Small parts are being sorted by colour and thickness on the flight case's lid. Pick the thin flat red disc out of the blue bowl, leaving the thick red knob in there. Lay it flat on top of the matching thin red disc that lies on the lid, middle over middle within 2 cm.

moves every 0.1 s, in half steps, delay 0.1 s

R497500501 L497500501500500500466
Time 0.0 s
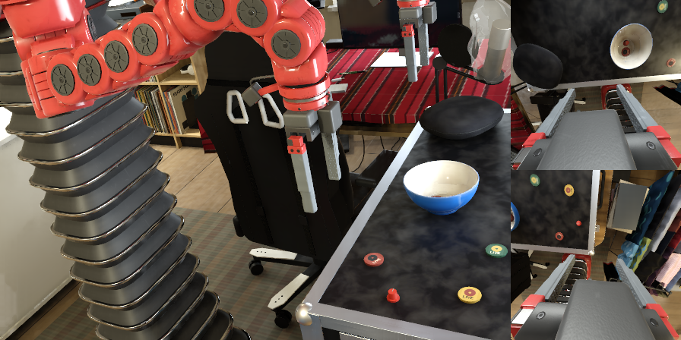C528 R502614437500600500451500413080e455550455 L565618550500600500451500413080e525554580

L495512490499500497500
L493532474497500497500
L487556452496500494500
L485578434495500492500
Re504494500 L481592422495500490500e478564451
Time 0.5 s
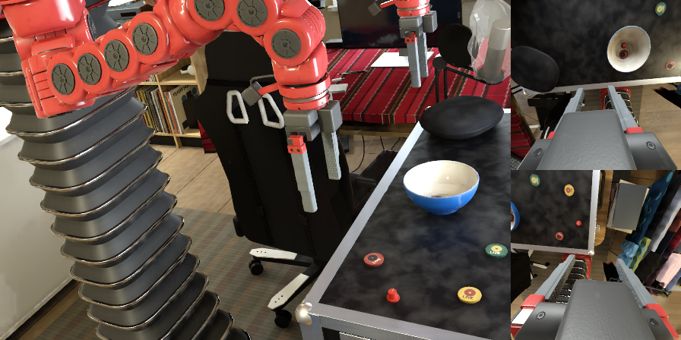C528 R502614437500600500451500413080e456550455 L564623545502600499451500413046e525556578

Re506494500 L480598413494500487500e476568446
L478600412492500486500
L480600408492500486500
R497502503 L479598415492500486500
L482590420492500486500
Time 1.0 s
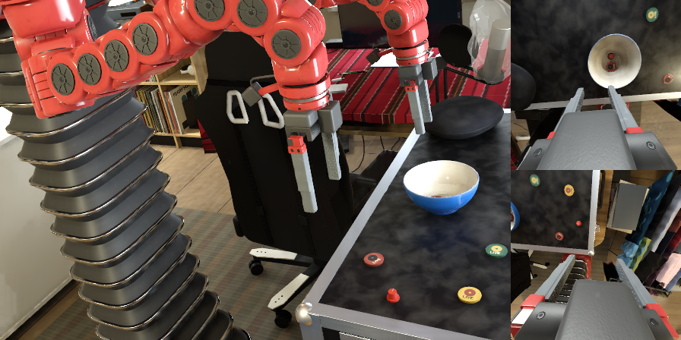C528 R502614437500600500451500413080e455550455 L560644526509599495450500413046e519570566

L485578434494500489500
L489560446495500492500
L492542465496500494500
hold
hold
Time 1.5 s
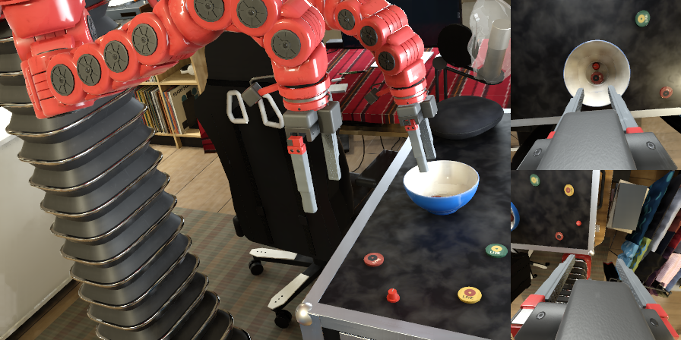C528 R502614437500600500451500413080e455550455 L558656516514599492450500413046e517575558

hold
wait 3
L497502501
L497502503
hold
hold
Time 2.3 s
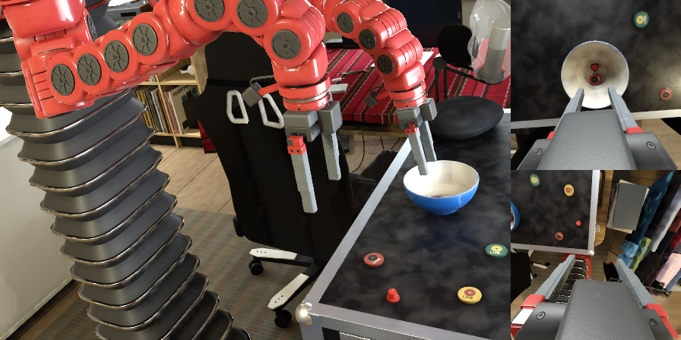C528 R502614437500600500451500413080e455550455 L558657515515598491450500413046e517575558

hold
L503534497
L508566495
L514596491
L512604492
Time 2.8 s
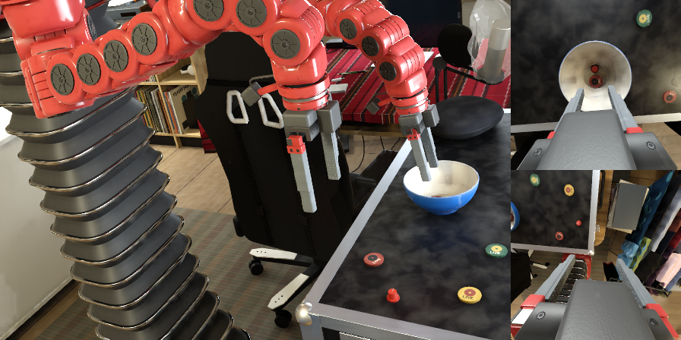C528 R502614437500600500451500413080e455550455 L560664514514599491450499413046e518580556

L511586494
L507564498
L502540501
L500526504
L499514502
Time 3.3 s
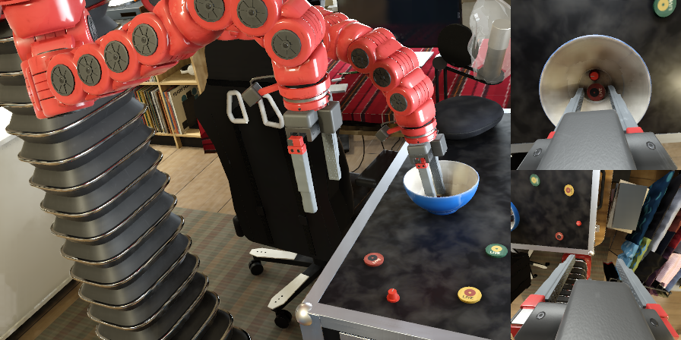C528 R502614437500600500451500413080e455550455 L562676513515599491450500413046e519588552

hold
L499512502500500500495
hold
hold
L499510504500500500495
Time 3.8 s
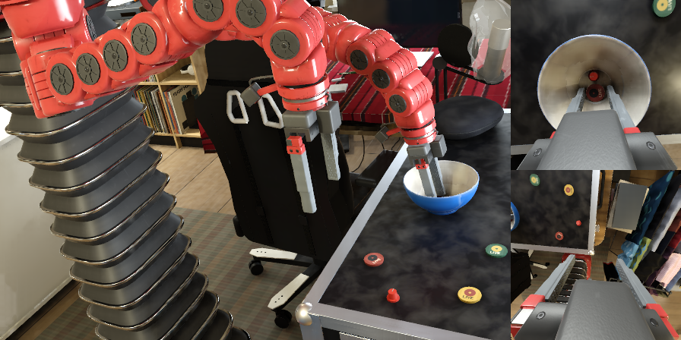C528 R501614437500600500451500413080e456550455 L562677513515598491450499413041e519589552

hold
L499506504503500499495
L499506504
L499506504502498501495
L499506504500498500500
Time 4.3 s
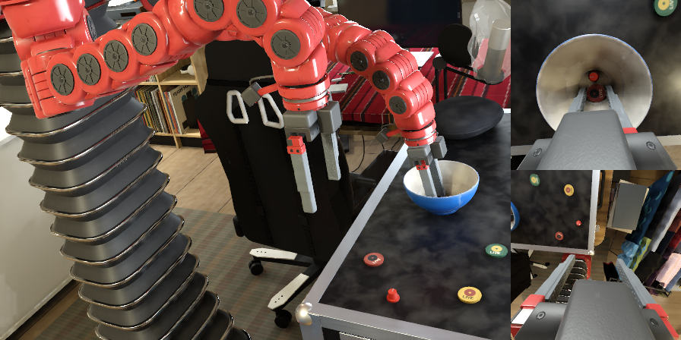C528 R501614437500600500451500413080e456550455 L562677513515598491450500413037e519589552

hold
hold
hold
L496482505
L492456505
L481418504
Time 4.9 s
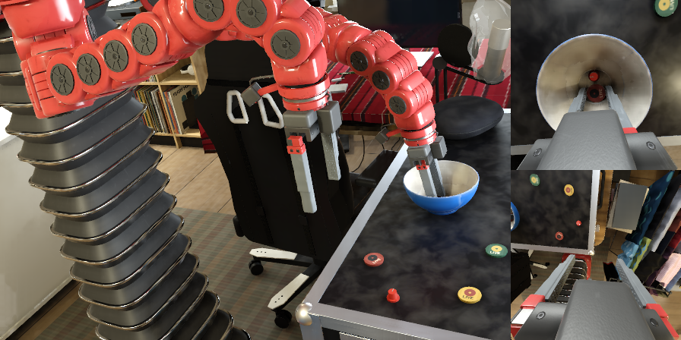C528 R502614437500600500451500413080e456550455 L561676513515598491451500413037e519587553

L469394497
L448394480
L430406458
L413440432
L409468413
